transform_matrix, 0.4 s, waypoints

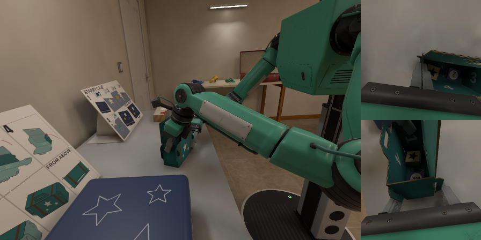R 602 130 23, 24 73 -64, 95 -32 0, 72. L 640 254 75, 40 -13 -91, -31 -95 0, 1. Base. Camera 531 742 357, 12 -93 -34, -99 -11 -6
right matrix: 0.205 0.948 0.242 0.602 0.609 -0.317 0.727 0.130 0.766 -0.002 -0.643 0.023; gripper: 0.072
left matrix: 0.862 -0.310 0.401 0.640 -0.281 -0.951 -0.131 0.254 0.422 0.000 -0.906 0.075; gripper: 0.001
base: 0.000 0.000 0.000

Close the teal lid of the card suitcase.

right matrix: 0.206 0.948 0.241 0.601 0.610 -0.317 0.726 0.130 0.765 -0.002 -0.643 0.023; gripper: 0.068
left matrix: 0.862 -0.310 0.401 0.640 -0.280 -0.951 -0.132 0.255 0.422 0.002 -0.907 0.079; gripper: 0.018
